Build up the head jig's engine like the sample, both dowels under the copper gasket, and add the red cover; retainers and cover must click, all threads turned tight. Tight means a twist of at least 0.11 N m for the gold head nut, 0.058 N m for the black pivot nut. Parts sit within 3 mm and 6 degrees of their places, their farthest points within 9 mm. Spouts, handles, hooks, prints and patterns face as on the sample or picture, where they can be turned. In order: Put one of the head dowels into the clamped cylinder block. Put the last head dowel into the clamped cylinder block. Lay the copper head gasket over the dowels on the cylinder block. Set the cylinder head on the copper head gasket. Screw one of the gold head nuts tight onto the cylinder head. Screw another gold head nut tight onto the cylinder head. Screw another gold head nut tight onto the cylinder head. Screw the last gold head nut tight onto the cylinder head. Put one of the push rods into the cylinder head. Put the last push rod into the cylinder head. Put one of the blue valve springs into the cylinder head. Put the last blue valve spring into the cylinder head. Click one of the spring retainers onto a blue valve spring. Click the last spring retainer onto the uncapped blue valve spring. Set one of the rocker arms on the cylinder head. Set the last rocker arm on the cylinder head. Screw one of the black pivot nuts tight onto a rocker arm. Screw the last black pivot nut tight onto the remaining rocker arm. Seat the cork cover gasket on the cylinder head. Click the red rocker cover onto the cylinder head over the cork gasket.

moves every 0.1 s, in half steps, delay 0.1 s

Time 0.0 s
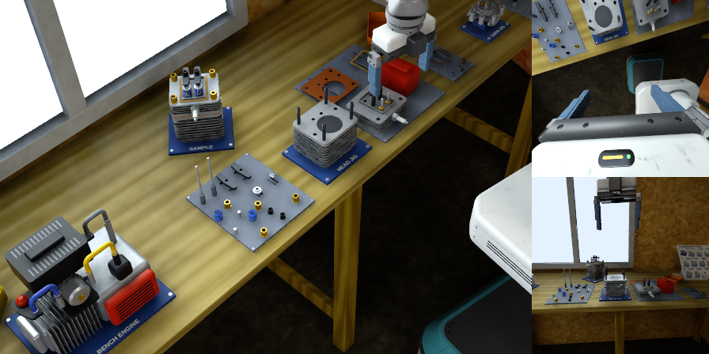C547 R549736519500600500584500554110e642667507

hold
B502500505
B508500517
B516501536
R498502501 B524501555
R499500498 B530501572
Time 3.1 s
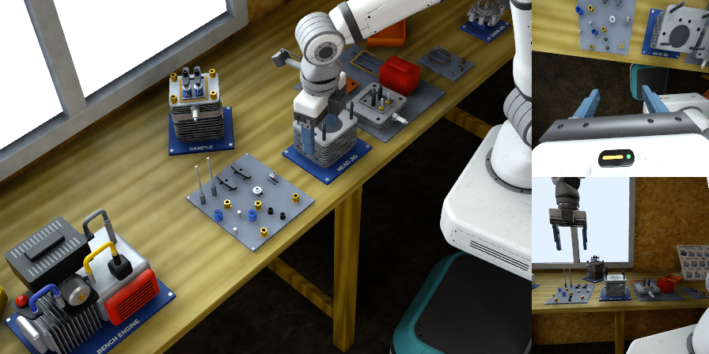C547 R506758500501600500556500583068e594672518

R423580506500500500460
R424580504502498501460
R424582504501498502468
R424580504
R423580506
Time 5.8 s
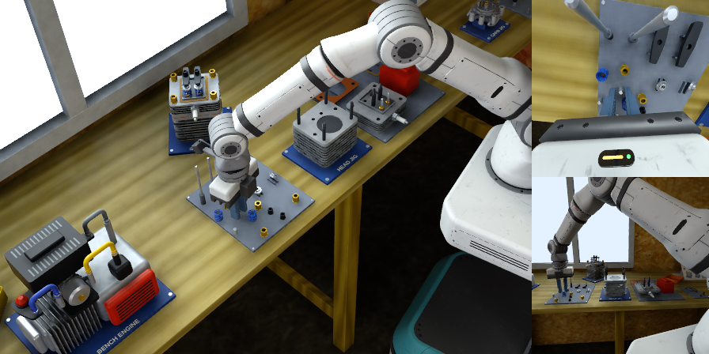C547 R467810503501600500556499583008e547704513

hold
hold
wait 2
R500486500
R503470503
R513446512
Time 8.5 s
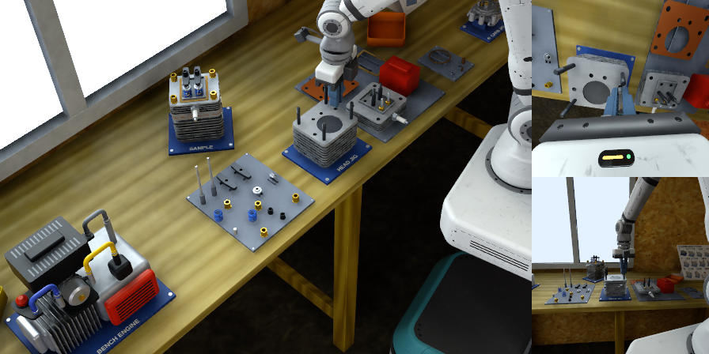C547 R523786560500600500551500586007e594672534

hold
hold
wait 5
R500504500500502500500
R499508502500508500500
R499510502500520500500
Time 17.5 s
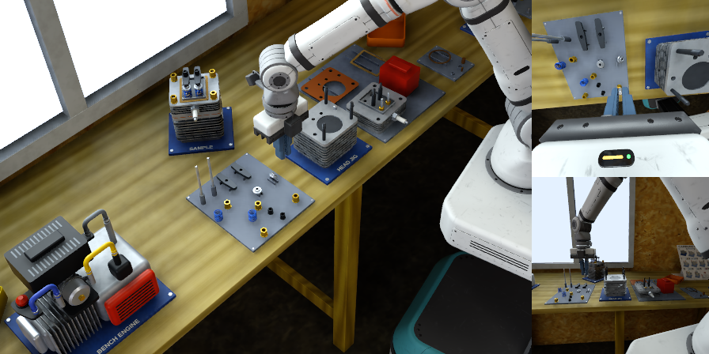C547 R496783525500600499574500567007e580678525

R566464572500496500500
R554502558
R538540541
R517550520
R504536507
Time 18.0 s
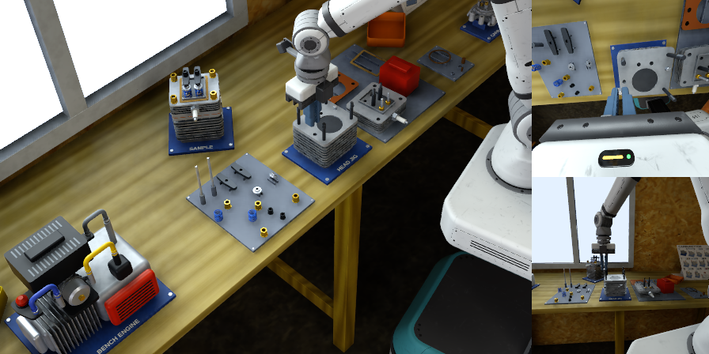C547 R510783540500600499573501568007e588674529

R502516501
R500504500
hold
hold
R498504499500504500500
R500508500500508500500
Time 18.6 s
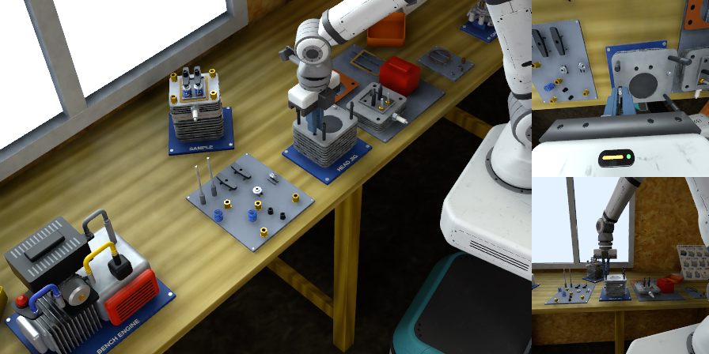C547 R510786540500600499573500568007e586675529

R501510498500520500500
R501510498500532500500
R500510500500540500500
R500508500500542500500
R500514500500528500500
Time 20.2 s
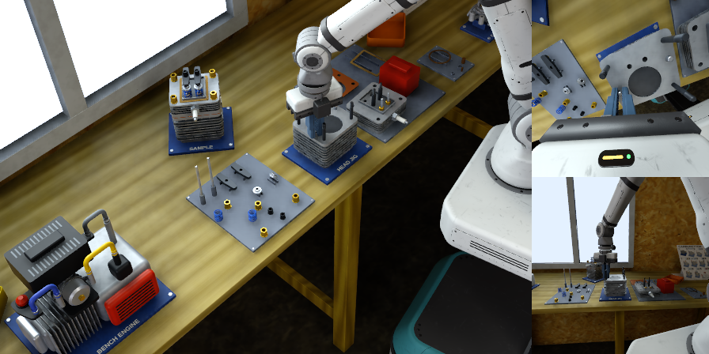C547 R510791540500600500592500540007e584676530

R500498500500500500507
hold
hold
hold
hold
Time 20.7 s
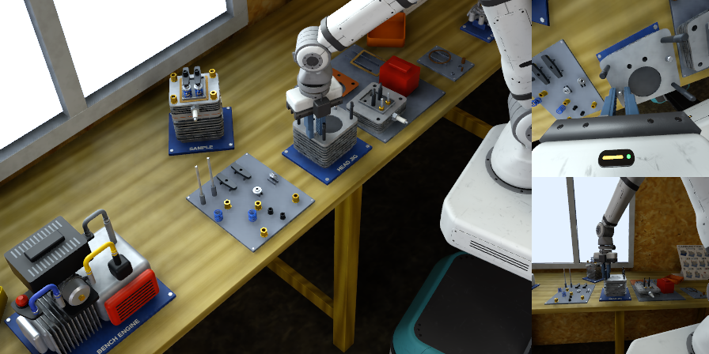C547 R510791540500600500592500540014e584676530

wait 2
R500486500
R500470500500500500540
R500444500500500500540
R502426507500502500540
R509434540500516500540
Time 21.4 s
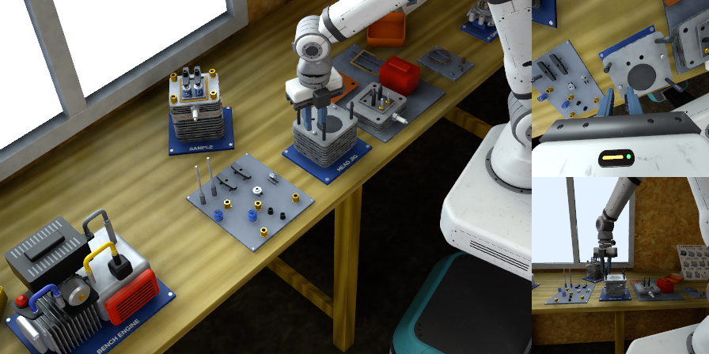C547 R510780541500600500592500539031e590673529

R518460578501530498540
R520484602501542498540
R523496607500548500540
R524500607500550500540
R524502607500550500540
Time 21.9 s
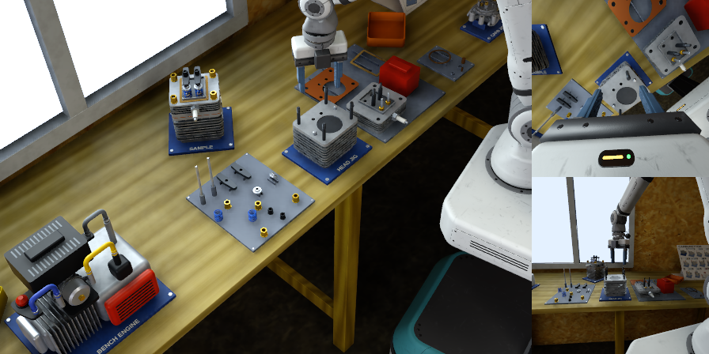C547 R516774566500600499600500502076e593673536

R523512607501550498534
R522526602502550499500
R519550591502550501500
R516570578502550501500
R514586567500550500500
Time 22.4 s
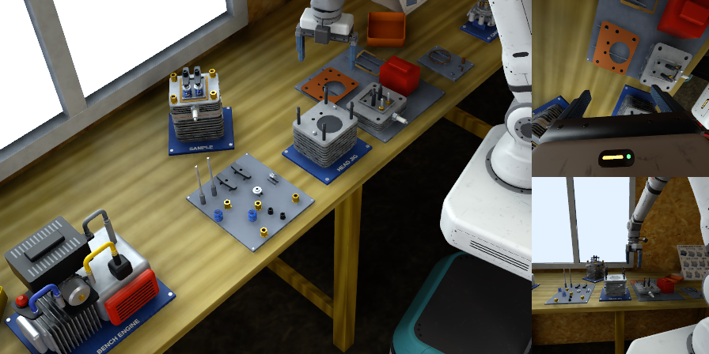C547 R521784592500600499590500457110e588677548

R512592558500550500500
R510590549502544499500
R508580538502536499500
R503560520502522501500
R502538507
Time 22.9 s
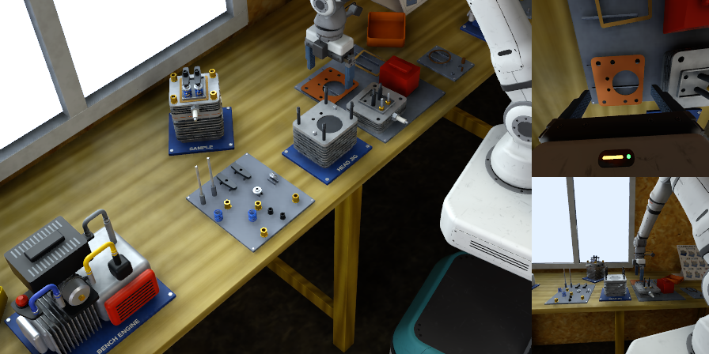C547 R523806603501600499569499428110e579685560

R502516501
R500504500
hold
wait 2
R500506500
R500512500
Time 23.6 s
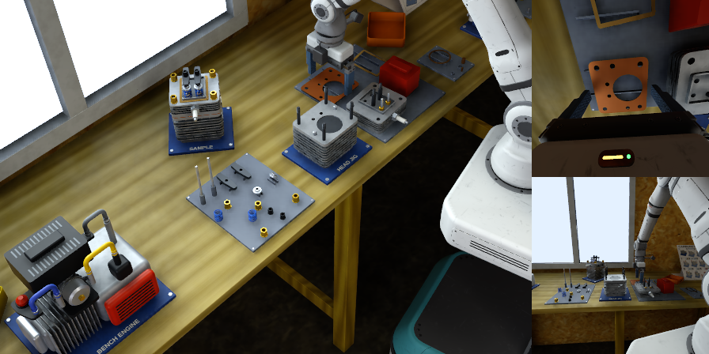C547 R524809603500600500569500428110e577686560

R500516500
R500514500
hold
hold
hold
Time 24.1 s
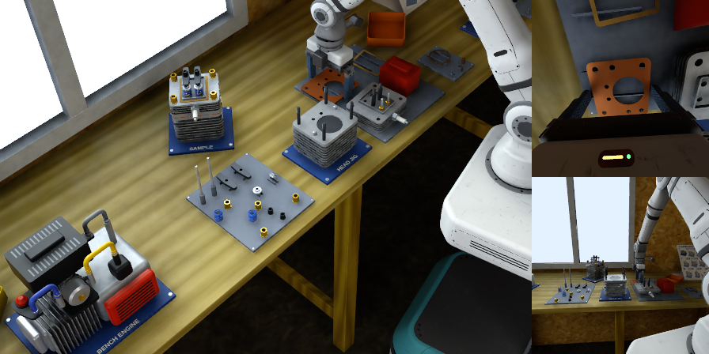C547 R523812603500600500569500428110e576688561

R500502500500500500490
hold
hold
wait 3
R502500499498500499495
hold
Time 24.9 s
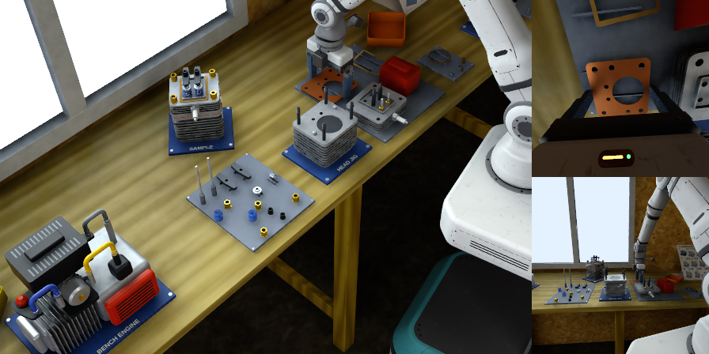C547 R523812603500600500569500428103e576687561

hold
hold
R500492500
R500478500
R499452496
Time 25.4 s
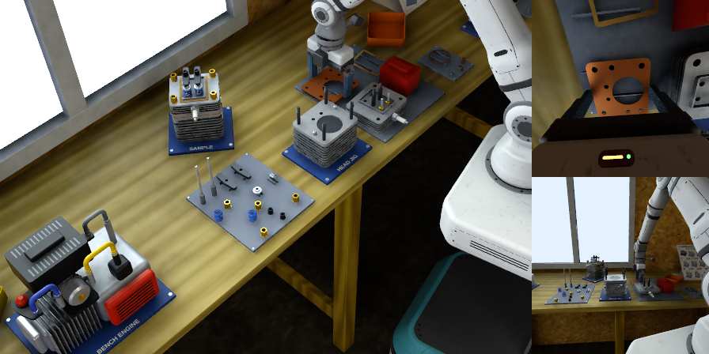C547 R524810603500600499569500428103e577687561

R499430489
R497414476
R494406463
R494404450
R494410442
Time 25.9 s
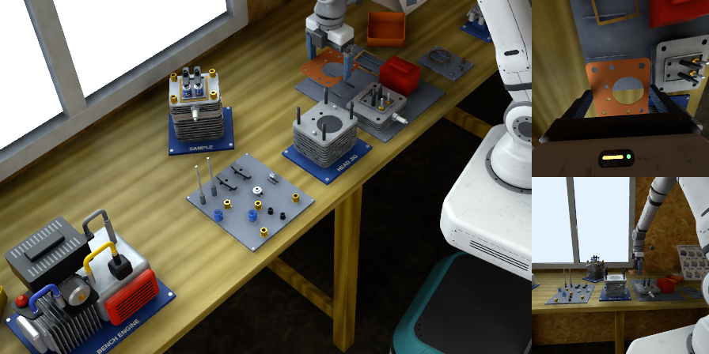C547 R522787596500600500569500428103e587678550

R492424429
R489438417
R486458406
R487476398
R486488394
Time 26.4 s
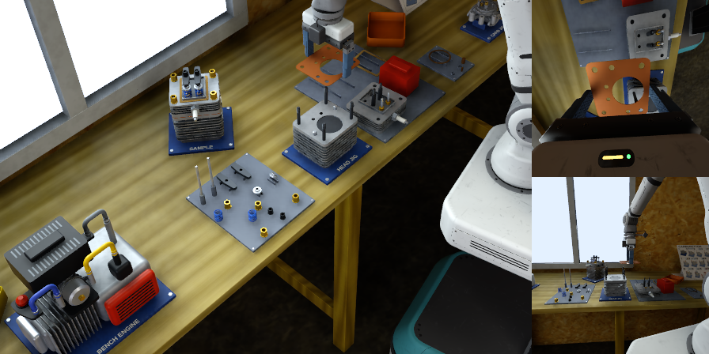C547 R519773573500600500569500428103e595672537

R487492396
R488502407
R489514424
R493522454
R497524480
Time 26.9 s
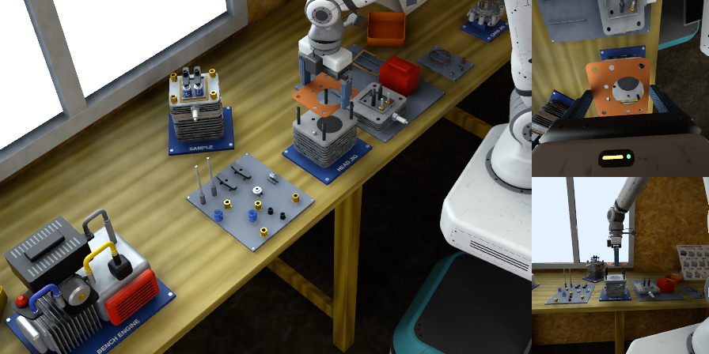C547 R516775551500600500569500428103e596671531

R499516496
R500506500
hold
hold
R500506500
R500512500
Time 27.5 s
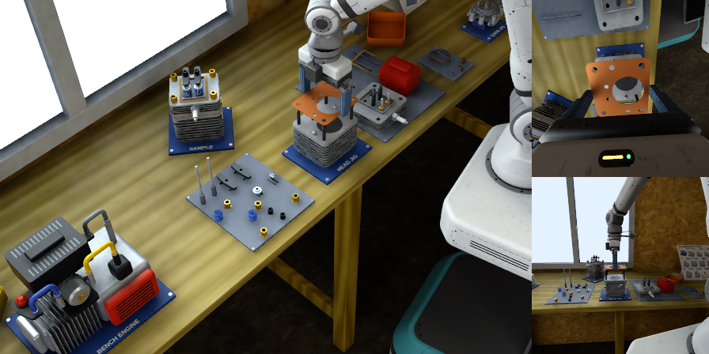C547 R516777550500600500569500428103e595672531

R500518500
R500520500
R500524500
R500528500
R500532500
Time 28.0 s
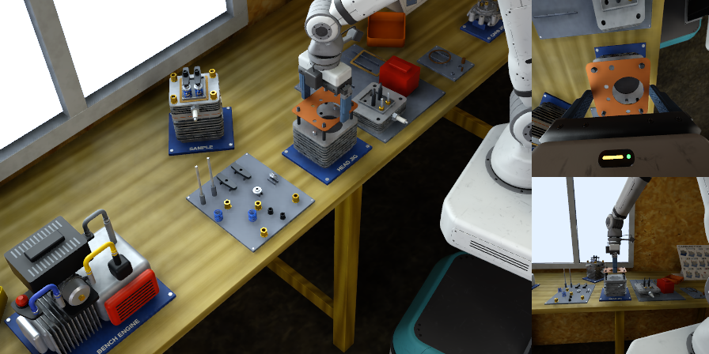C547 R516782550500600500569500428103e592673532

R500532500
R500526500
R500520500
R502516501
R500514500
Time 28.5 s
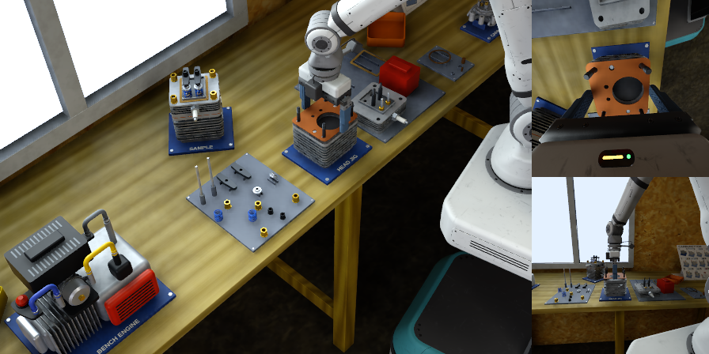C547 R516790550500600500569500428103e588674533

hold
hold
hold
R500502500500500500510
hold
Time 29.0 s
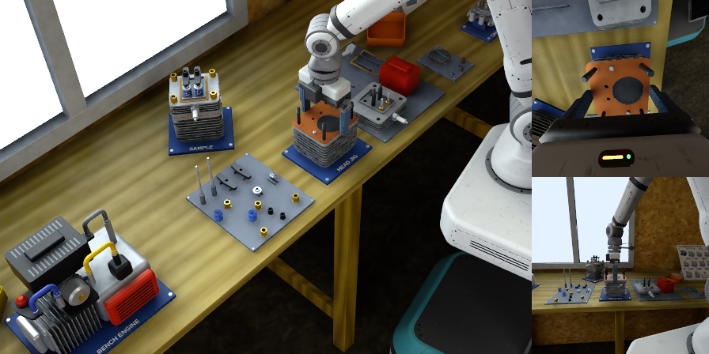C547 R516791550500600499569499428104e588674533

hold
hold
hold
hold
R500486500
R502468501500500500460
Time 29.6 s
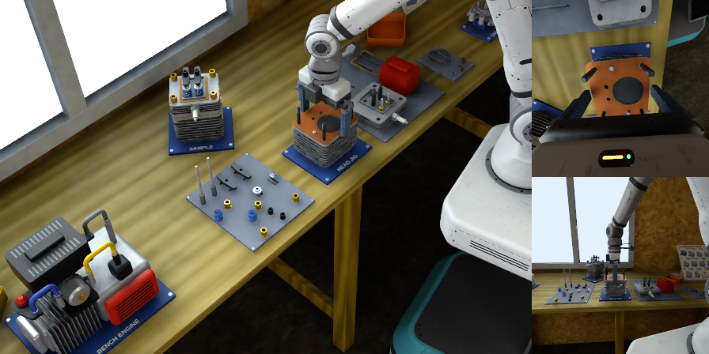C547 R516790550501600499569499428110e588674533

R502438501502500501460
R507420504500494500460
R532434524500462500500
R560460549500426500464
R577482565500404500500
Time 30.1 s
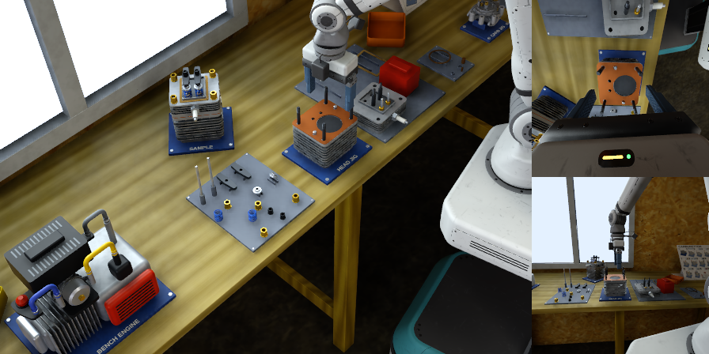C547 R523775556500600500586500449082e601670531

R581498566500396500500
R581512566501394498500
R579526565501392498500
R570548558500392500500
R560568549502398501500
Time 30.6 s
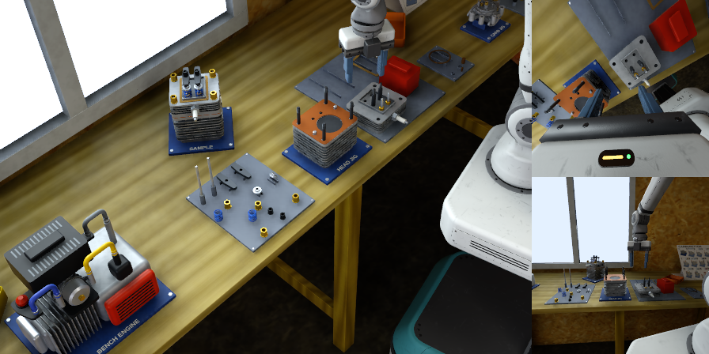C547 R544780573500600499590501543064e610669533

R540580535502426499500
R522582519502458499500
R508566509
R504542501500496500500
R502520499
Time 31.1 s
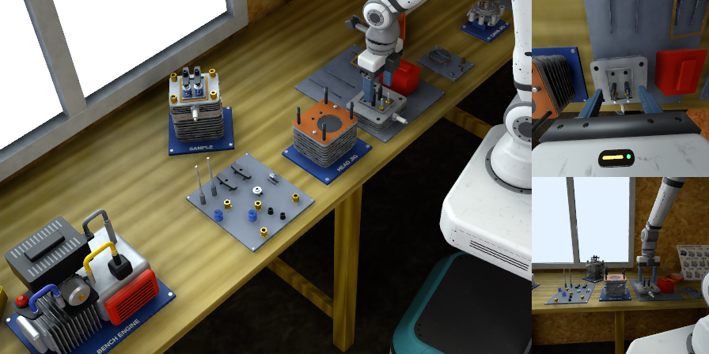C547 R550797578500600500568500573064e602671540

hold
hold
hold
R500506500
R499512502
R498518501
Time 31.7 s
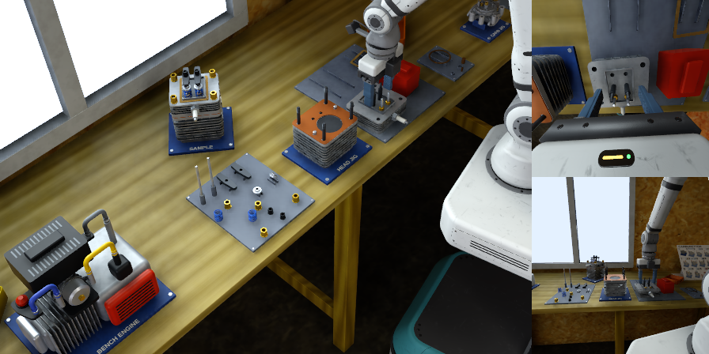C547 R550800578500600500568500573064e601671541

R498518499
R501518498
R500514500
hold
R500502500
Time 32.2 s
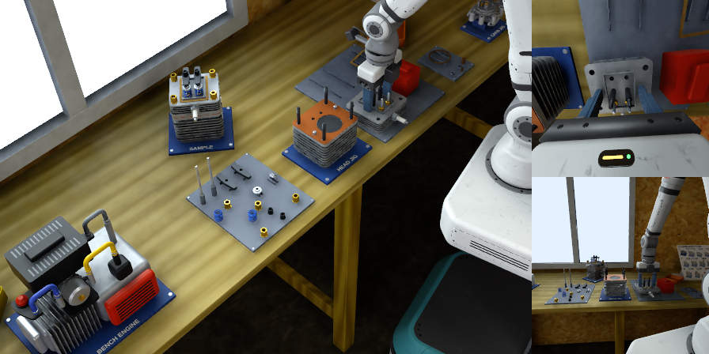C547 R550804578500600500568500573064e598673543

R502500501500500500460
R502500501500500500460
R500500500500500500460
R500500500500500500460
R500500500500500500460
R500500500500500500490
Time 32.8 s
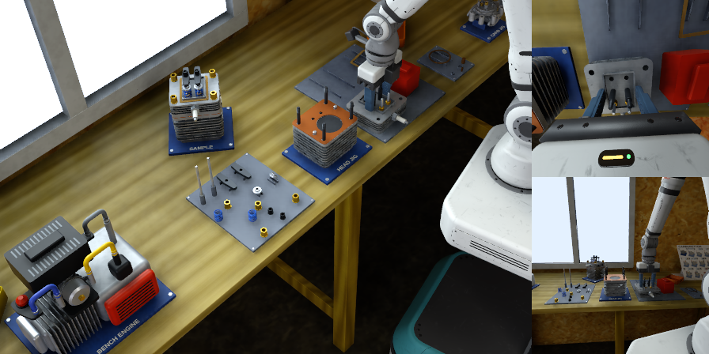C547 R550804578500600500568500573054e598673543

R500500500500500500490
R500500500500500500490
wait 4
R500490500
R500476500
R500452500
R500430500
R498404499
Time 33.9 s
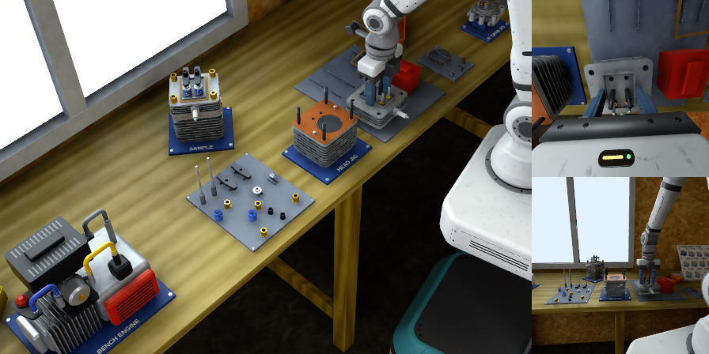C547 R550796578500600499568500573054e603671539

R497390497
R490386491502502501500
R480392482
R465402471500504500500
R450416458
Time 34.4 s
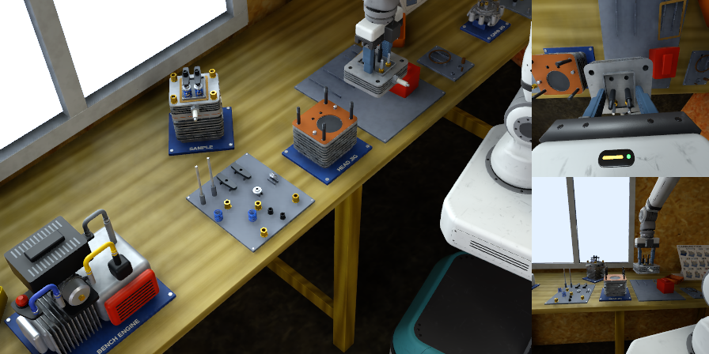C547 R545768574501600500570500572054e616668529

R433442445499504502500
R421468435
R416488431500502500500
R418500432500504500500
R427512437
